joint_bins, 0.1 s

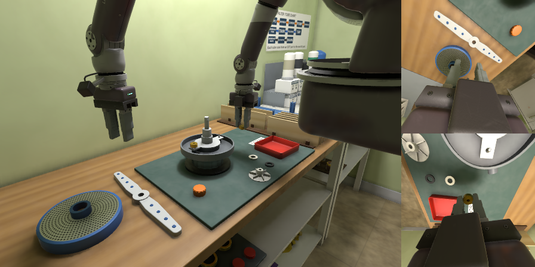R joints -5 46 30 81 1 23 -99, 477 -155 995, 0 0 -100, 97 23 1, 23. L joints 13 45 23 72 -1 39 -80, 523 298 1069, 0 1 -100, -92 -39 0, 36. Torso joints 917. Base. Camera -6 497 1266, 69 -62 -36, -68 -74 -3

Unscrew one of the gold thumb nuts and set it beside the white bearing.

130 141 130 119 128 120 157 41 116 122 130 134 128 127 100 98 128 128 128 128
